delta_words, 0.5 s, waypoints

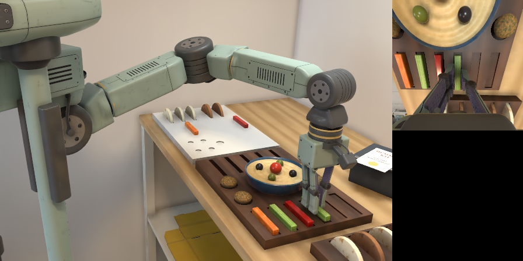R 258 471 771, 0 100 0, 93 0 37, 13. Base. Camera 517, 1 38 93, 100 -2 0

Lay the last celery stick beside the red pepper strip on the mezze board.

R down 4 tipaway 0 open 8 B499500500
